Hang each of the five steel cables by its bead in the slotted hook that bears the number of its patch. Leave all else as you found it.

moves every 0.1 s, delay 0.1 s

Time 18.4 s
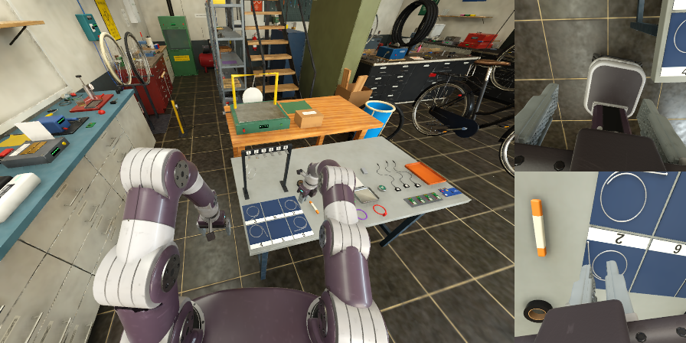C543 R564693393496600500413497451016e558597337 L458674337500600499600500501094e455554306

R507529499498509494500
R501517499500503498500
R499506499
hold
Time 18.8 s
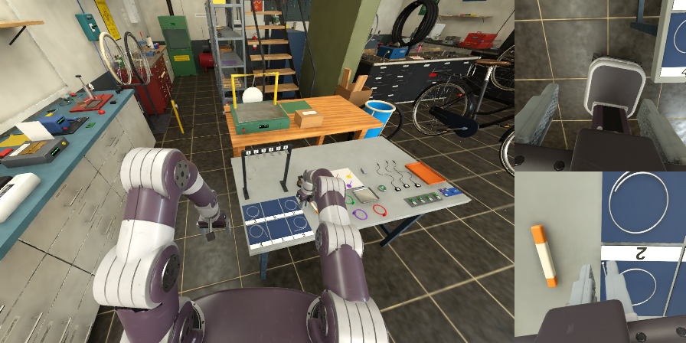C543 R566702393501600498409500459016e558606338 L458674337500600499600500501094e455554305

R499499499
hold
hold
R500507497500499500500
R500515496500498500500
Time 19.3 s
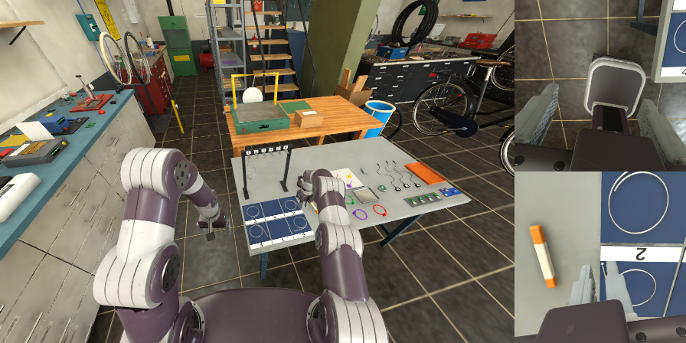C543 R566704393501600498409500458016e558607338 L458674337500600499600500501094e455554306

R500517496500498500500
R499516497
R499512498
R500508499
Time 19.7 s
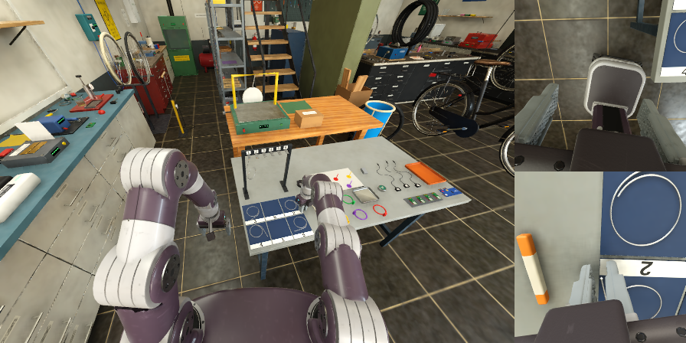C543 R566711392501600498410500457016e558613338 L458674337500600499600500501094e455554306

hold
hold
hold
R500501498
R500500498
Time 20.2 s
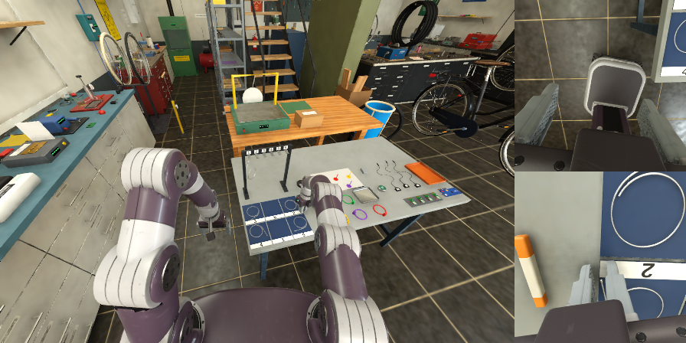C543 R566711393501600498410500457016e558613339 L458674337500600499600500501094e455554306

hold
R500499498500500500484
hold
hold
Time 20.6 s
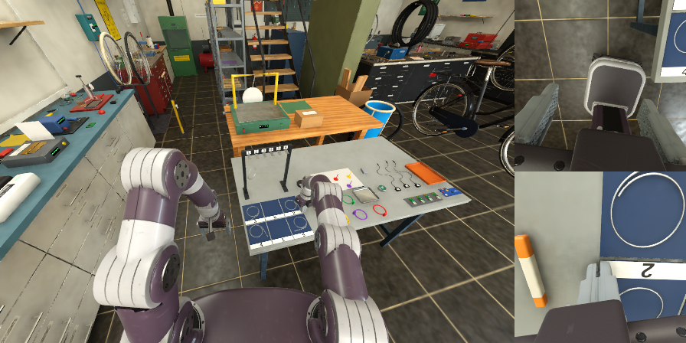C543 R566711392501600498410500457002e558613338 L458674337500600499600500501094e455554306

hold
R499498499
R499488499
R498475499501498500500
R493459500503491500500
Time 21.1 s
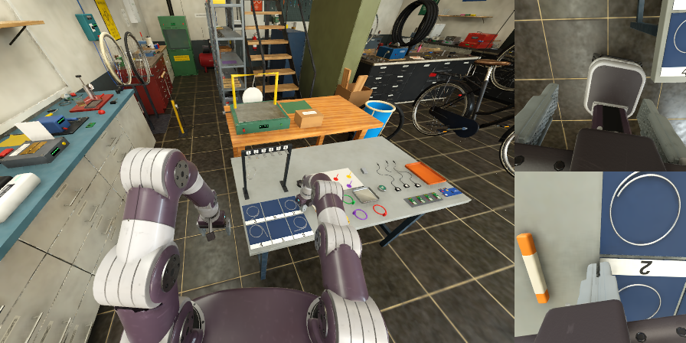C543 R566706392501600499410500456003e558607338 L458674337500600499600500501094e455554305

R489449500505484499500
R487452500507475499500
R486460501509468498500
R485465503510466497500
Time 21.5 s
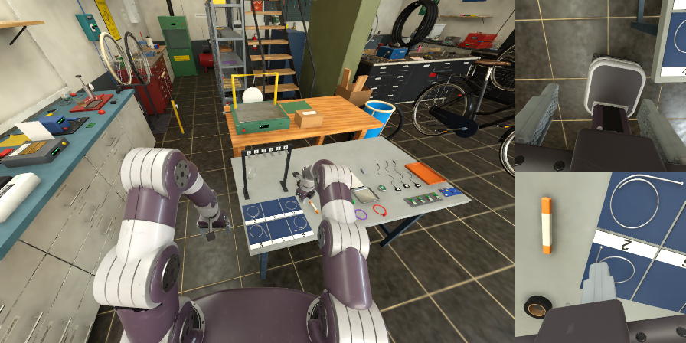C543 R561687393502599511432509428000e554586333 L458674337500600499600500501094e455554306

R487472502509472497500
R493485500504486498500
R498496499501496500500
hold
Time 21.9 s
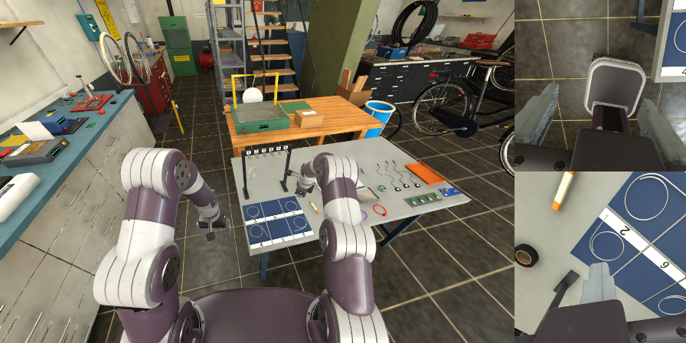C543 R557679394501598520453518413000e553578330 L458674337500600499600500501094e455554306

hold
R501500498500501500516
R505503496499505501500
R509508495497512502500
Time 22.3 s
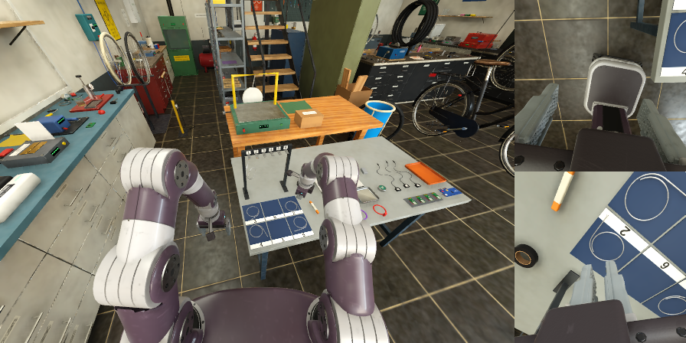C543 R558680393500598519450517415016e553578330 L458674337500600499600500501094e455554306

R512514494494519503500
R513519493493525503500
R510522493493528502500
R507523494493528502500
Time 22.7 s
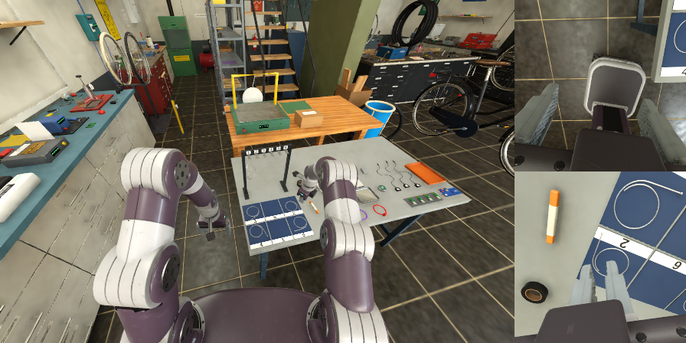C543 R563689390501600509423506437016e556586333 L458674337500600499600500501094e455554306

R505524495494528501500
R503524496495526500500
R501521497496518500500
R501516498498510500500
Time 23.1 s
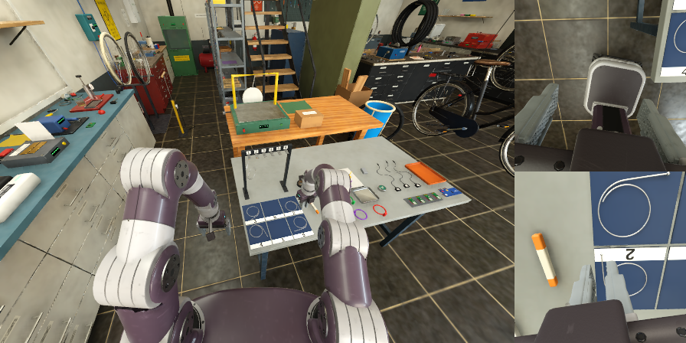C543 R565699389501600499405500468016e557598336 L458674337500600499600500501094e455554306

R500508498499504500500
hold
R499499499
hold
R500501499
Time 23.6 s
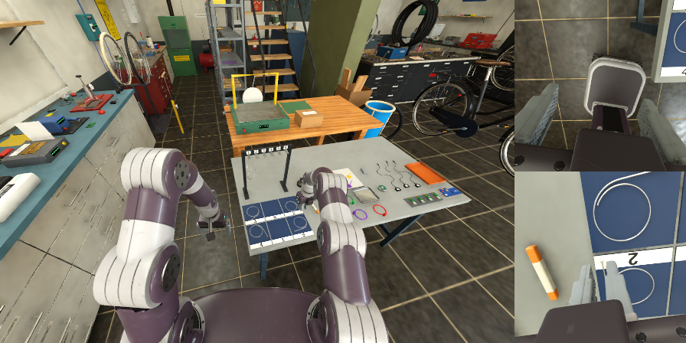C543 R565702389500600498404500472016e557601337 L458674337500600499600500501094e455554306

R499508497
R499515495
R499517495501501500500
R499516497
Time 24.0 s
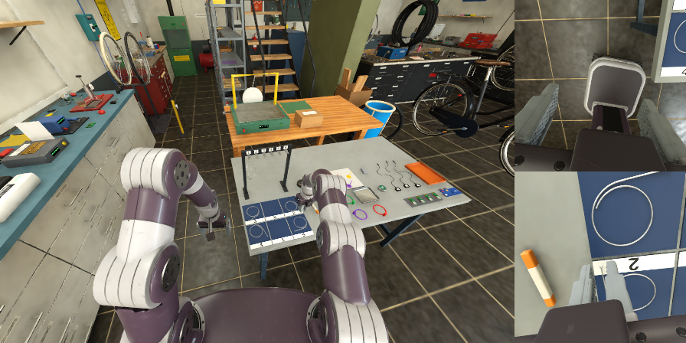C543 R564707388501600498404500472016e557604337 L458674337500600499600500501094e455554306

R500512498
R500508499500500500500
hold
hold
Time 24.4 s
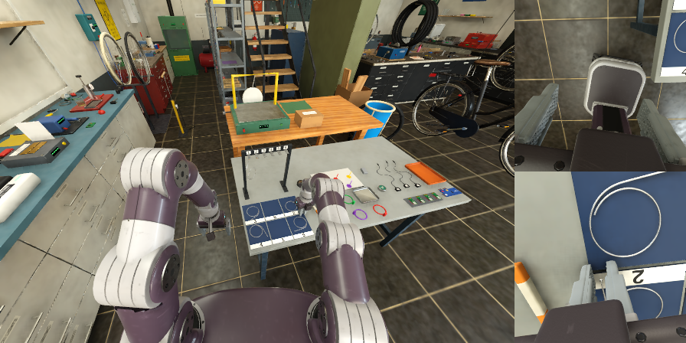C543 R564711388500600498404500473016e557608338 L458674337500600499600500501094e455554306

hold
hold
R499500499500500500484
hold
R500500499
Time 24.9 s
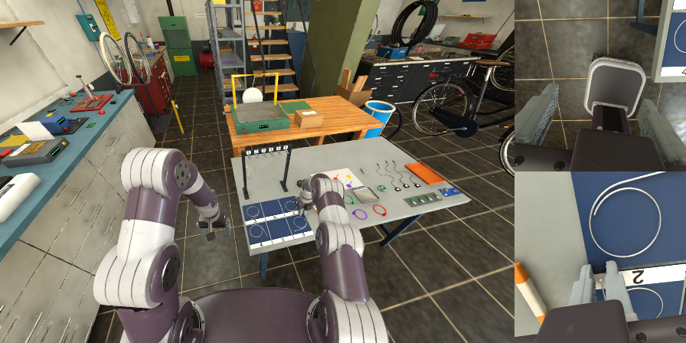C543 R564711388500600499404500473003e557608338 L458674337500600499600500501094e455554306

hold
R500498499
R500488499
R498474499501498499500
R495459499502492495500
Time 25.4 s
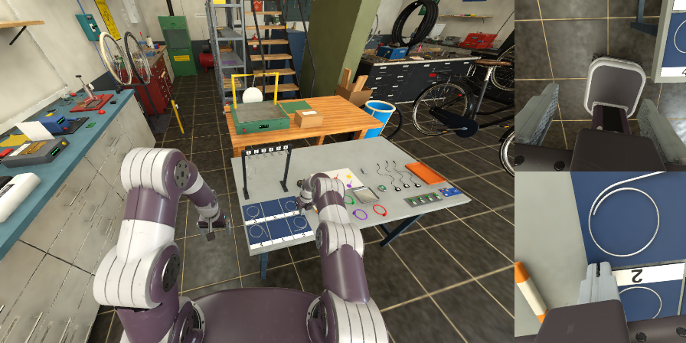C543 R564708388500600499404500472002e557602337 L458674337500600499600500501094e455554305

R492450500502485491500
R491454501501477486500
R492463502500472482500
R492469503500470481500
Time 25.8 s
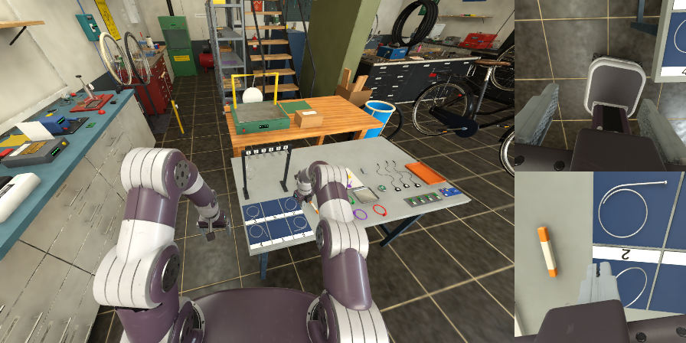C543 R561689388517599504416516448002e548586334 L458674337500600499600500501094e455554306

R490470503500469481500
R488470503500469482500
R487470504500469482500
R485470504501468483500
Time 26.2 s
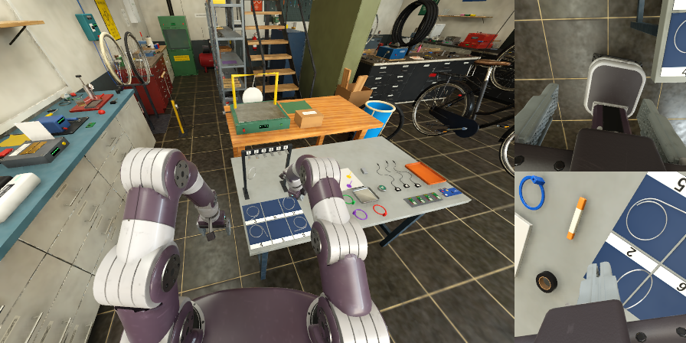C543 R557676390539590518456535417002e538576328 L458674337500600499600500501094e455554306

R483471504501468484500
R481472504501469484500
R480473505501468484500
R478473506501468484500
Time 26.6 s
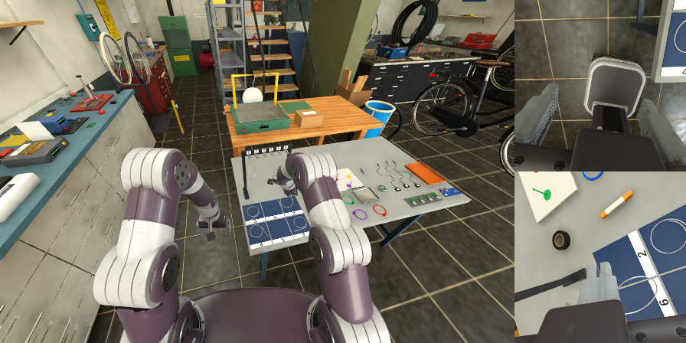C543 R550664392546579541510541409002e532568321 L458674337500600499600500501094e456554306

R476473506502468484500
R475473506502468485500
R473473507502468486500e497484487 Le500500500
R471474508503468486500e498487488
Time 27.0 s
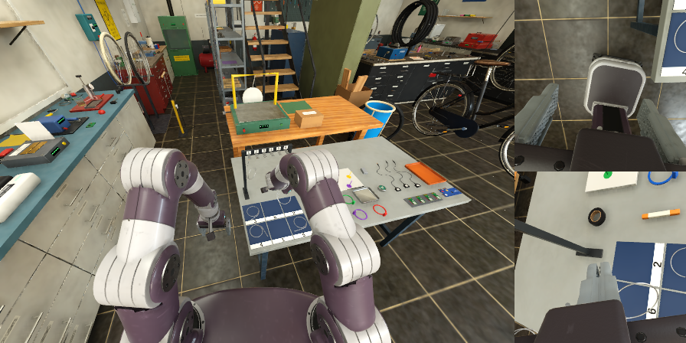C543 R539652395538567564561534428002e530561314 L458674337500600499600500501094e456554306

R469475509504467486500e501489488
R469476509505468485500e502491490
R467475510506468485500
R465476512507468485500
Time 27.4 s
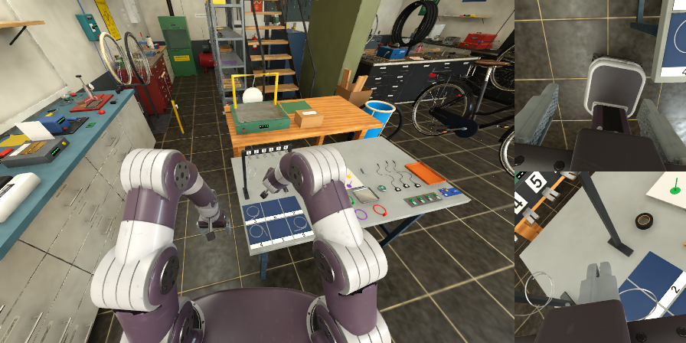C543 R525641400517555582593518468002e530557309 L458674337500600499600500501094e455554306

R464477515507469486500
R462478523509475489500
R462480530511481493500
R471487529509489497500
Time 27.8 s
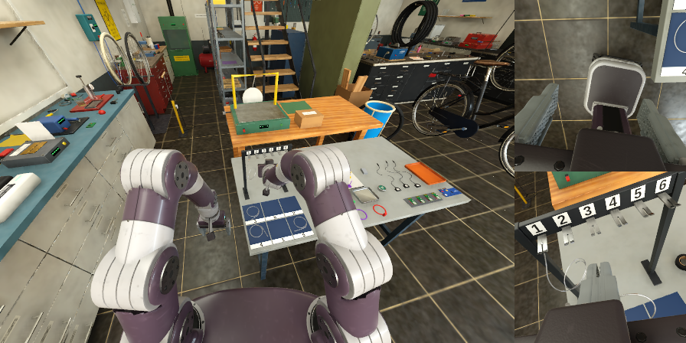C543 R508631409492544589600499510002e529559311 L458674337500600499600500501094e455554306

R485493522506496501500
R495496512
hold
hold
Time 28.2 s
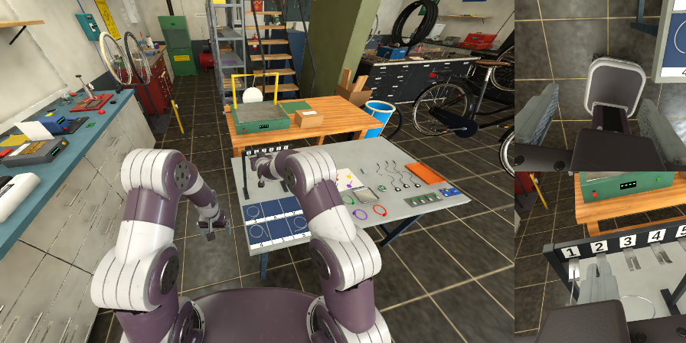C543 R502629417486538591599497516002e528562314 L458674337500600499600500501094e456554305

hold
hold
hold
hold
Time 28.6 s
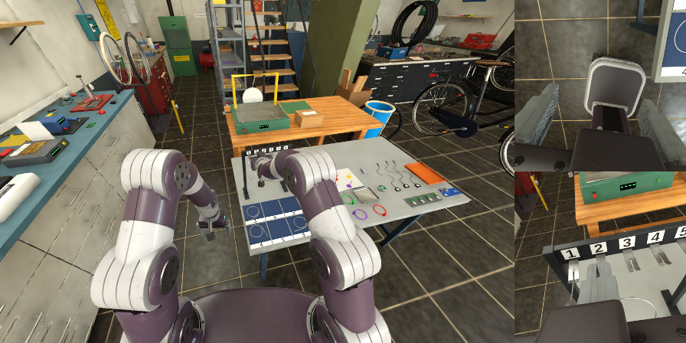C543 R502629417486538592599498516002e528562314 L458674337500600499600500501094e456554305

hold
R502499500
R503499502
R502499503
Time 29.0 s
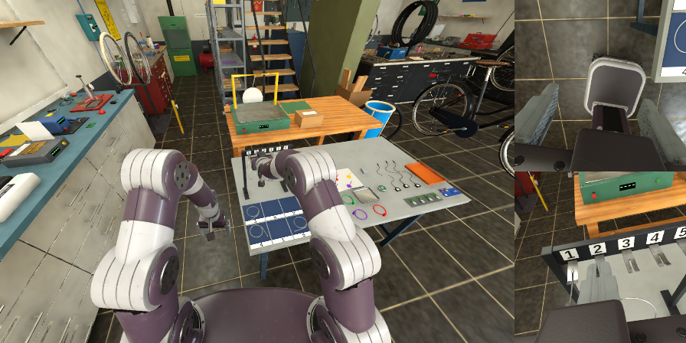C543 R503629418486537592599498516002e528563315 L458674337500600499600500501094e456554306

R500500504
R499500505
R498499507
R498500509
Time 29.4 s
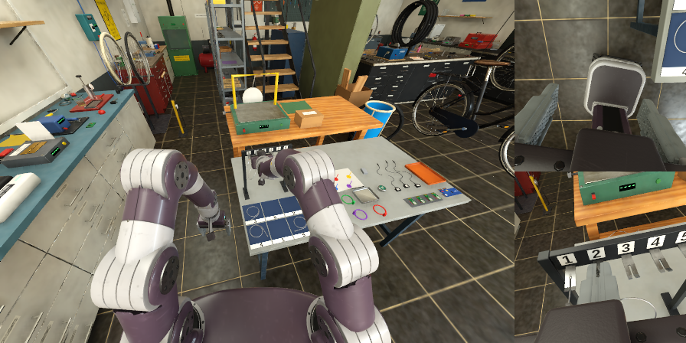C543 R502629421486538592599498516002e528564316 L458674337500600499600500501094e456554305

R498501509
R499501506
R500502503
R500501500
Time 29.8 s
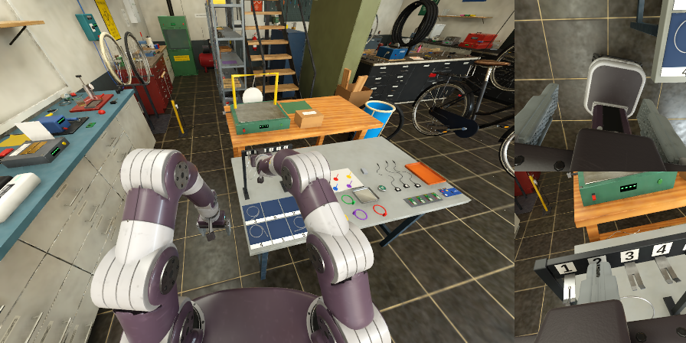C543 R502630424486538592599498516002e527567318 L458674337500600499600500501094e456554305

hold
hold
hold
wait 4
R501500499500500500514
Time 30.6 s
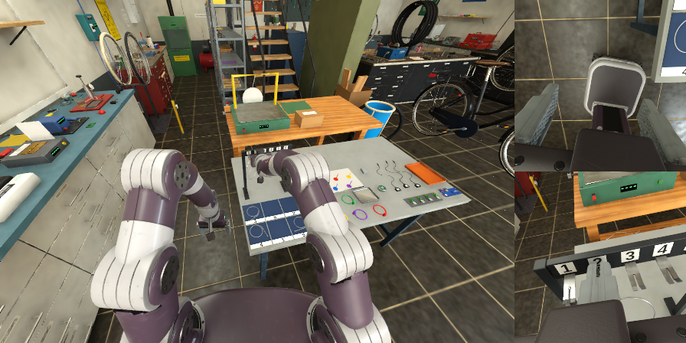C543 R502630424486537592599498516002e527567319 L458674337500600499600500501094e456554305

hold
hold
hold
R501498492499500499500
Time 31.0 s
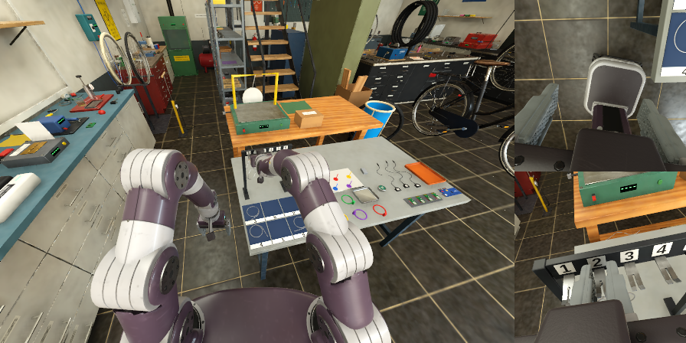C543 R502630424486537592599498516016e527567319 L458674337500600499600500501094e455554306

R503496480497499499500
R504495465495498495500
R505495453495497488500
R505499451495495481500
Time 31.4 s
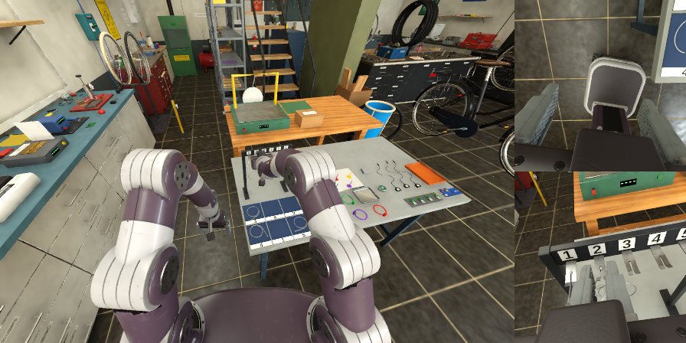C543 R503629413487542590598493518016e528558310 L458674337500600499600500501094e455554305

R503503460496494475500
R501509469496493472500
R500514473494492471500
R499517475492491470500
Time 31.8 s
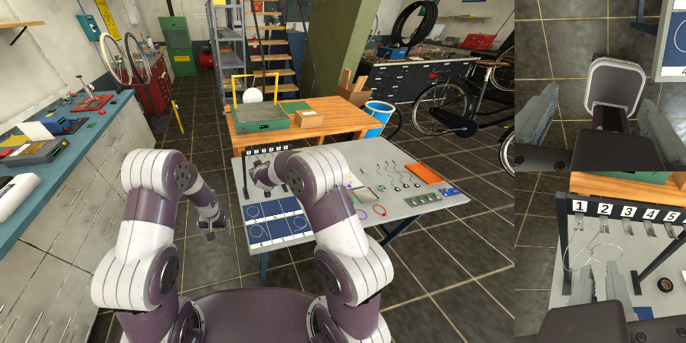C543 R504632397497552585586459528016e525553303 L458674337500600499600500501094e456554306

R497520476491490470500
R496523479489489471500
R497526481487489472500
R496527485486489474500
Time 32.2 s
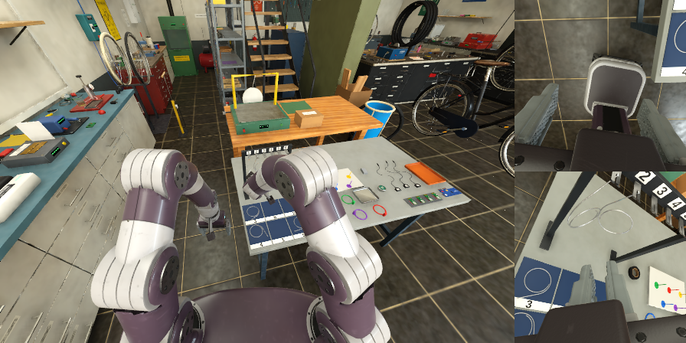C543 R502642387511564577555432549016e519555304 L458674337500600499600500501094e456554306

R495527487485488476500
R495529488483487478500
R495529490482486480500
R495529491481485483500
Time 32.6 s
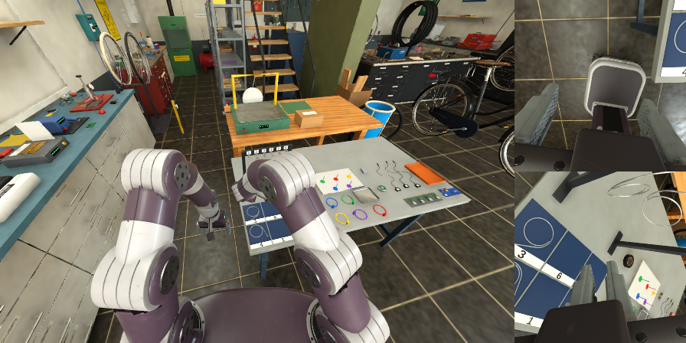C543 R500655382523575562520434573016e512562309 L458674337500600499600500501094e456554306

R495529492480485486500
R494529493479485490500
R494530494478483493500
R494530494478482497500
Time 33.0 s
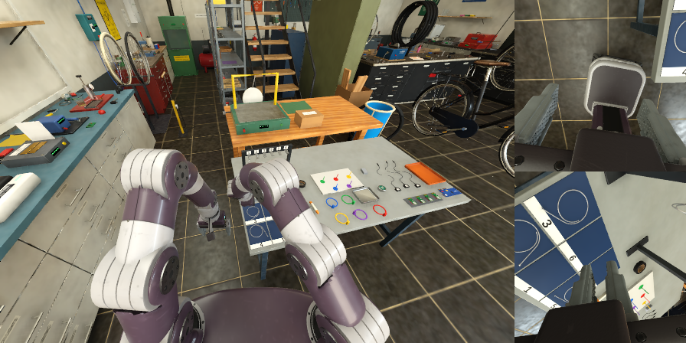C543 R497669379526587541490460591016e509572315 L458674337500600499600500501094e456554306

R494530494479481500500
R493530495480480504500
R493530495480479507500
R493533496482480510500
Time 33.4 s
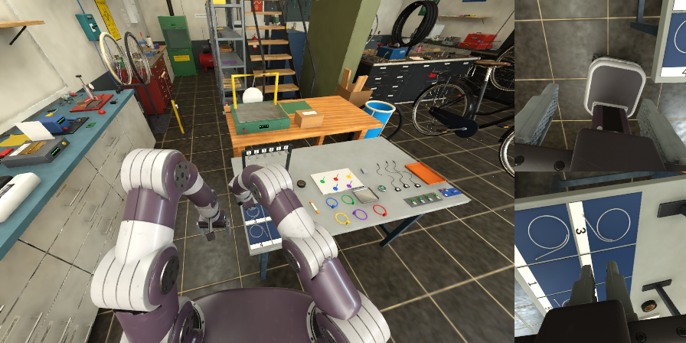C543 R493683377516597517462490592016e510583323 L458674337500600499600500501094e456554305

R493538497485481512500
R495537498490485510500
R498529498495493505500
R500518498
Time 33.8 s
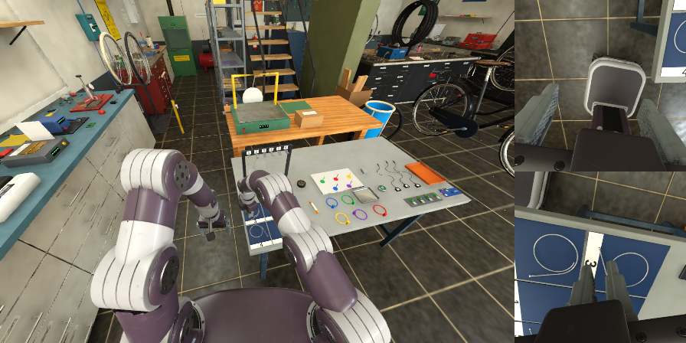C543 R490699376500600499441501581016e512597329 L458674337500600499600500501094e456554305

R501507498
hold
hold
hold
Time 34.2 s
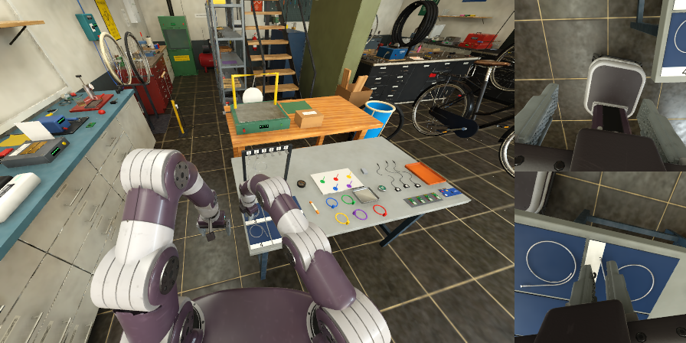C543 R490702376499600499441500581016e513599330 L458674337500600499600500501094e456554305

R497508497500499500500
R495516495
R496518496
R498517497
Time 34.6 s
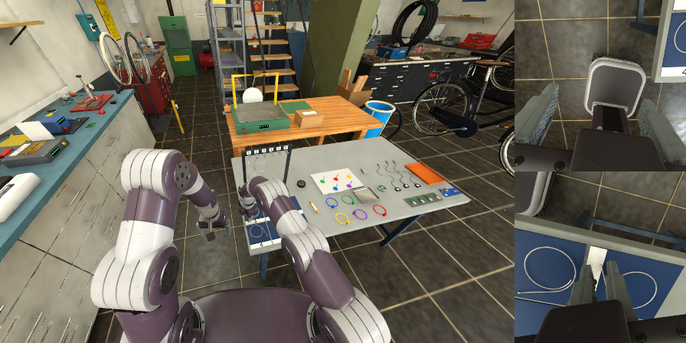C543 R488707375499600498440501580016e511604330 L458674337500600499600500501094e456554305

R499513498
R500508499
R501503499
hold
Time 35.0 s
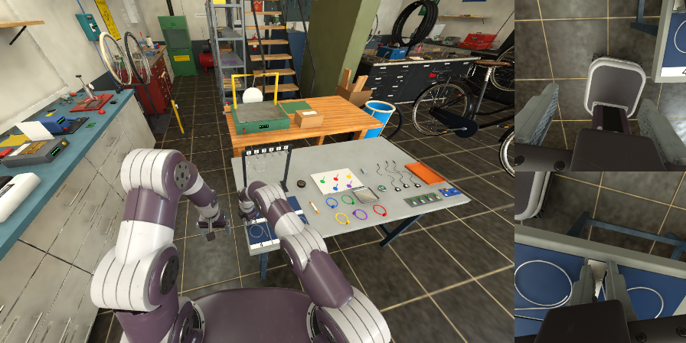C543 R487712375499600499440500580016e511607330 L458674337500600499600500501094e456554306

R501502499
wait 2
R501501499
R501500499500499501484
hold
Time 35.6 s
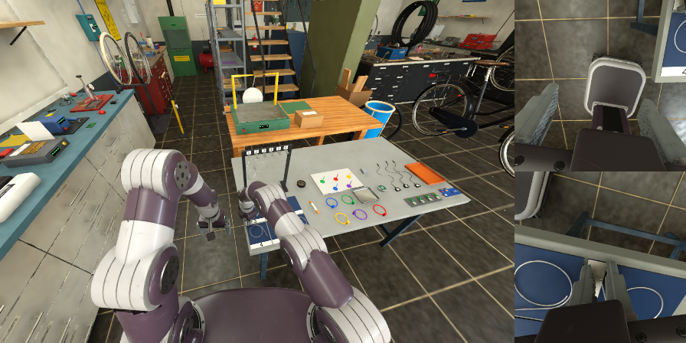C543 R487712375499600499440500580016e511607331 L458674337500600499600500501094e456554306

R501500499500500500500
hold
R502498498
R502488499
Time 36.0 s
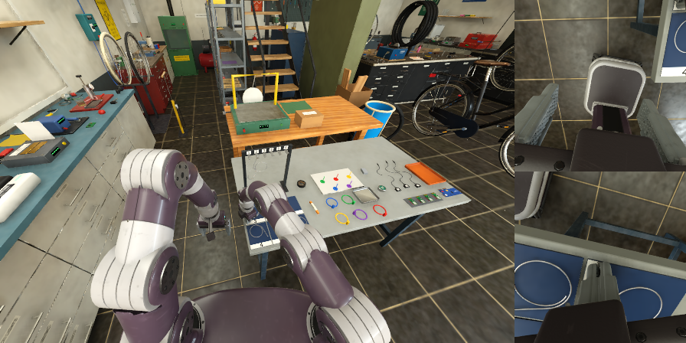C543 R488711374499600499440500580002e511606330 L458674337500600499600500501094e456554305

R501475500500501501500
R502461501499507506500
R503451502498513512500
R503452503496519518500
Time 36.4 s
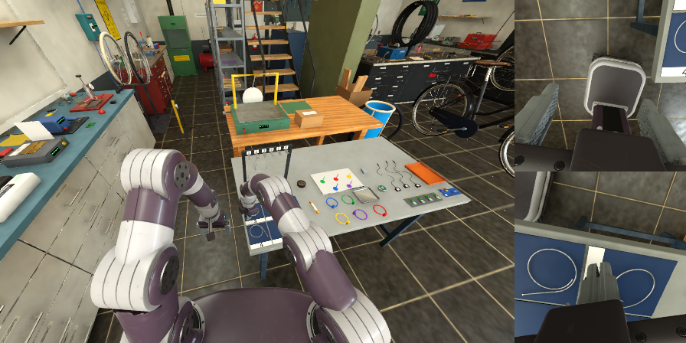C543 R488696375489599499448495585002e515592329 L458674337500600499600500501094e456554305

R503458503494524521500
R503462505495527523500
R504462507496527523500
R507461509497528522500
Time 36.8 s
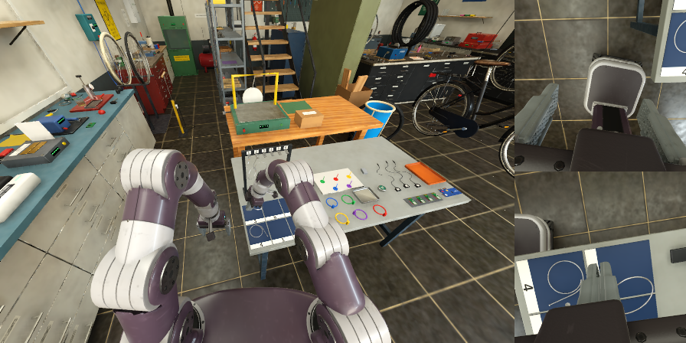C543 R489679378457590504487490599002e528578328 L458674337500600499600500501094e455554305

R509461510499528520500
R511460513500529519500
R513460515501530518500
R515460518503531517500
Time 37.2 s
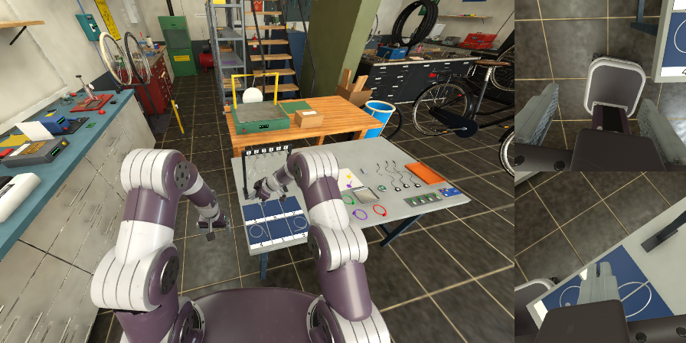C543 R494661384439575528534493594002e537567323 L458674337500600499600500501094e455554305

R517460520505532515500
R520461523506532513500
R522461526507532512500e502482486 Le500500500
R523462530507532511500
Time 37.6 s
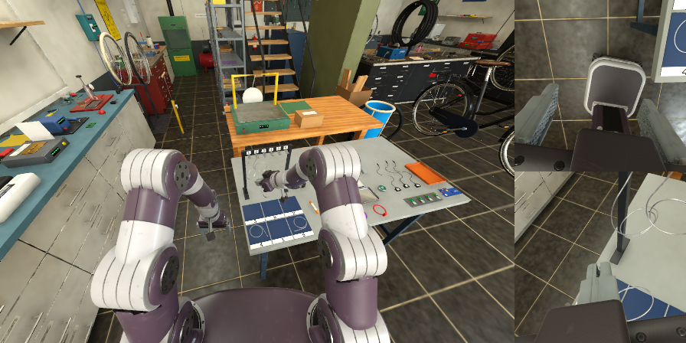C543 R503644394447558562575498566002e540558315 L458674337500600499600500501094e455555305

R523465535508531511500
R520469542509526509500
R516474546509519507500
R508484539508511504500
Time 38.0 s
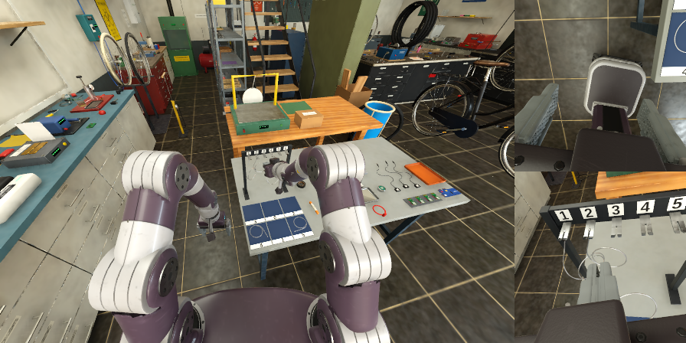C543 R513631412467543584594504534002e539558315 L458675337500600499600500501094e455555306

R501492526506504502500
R498496512504501501500
R499498503
hold
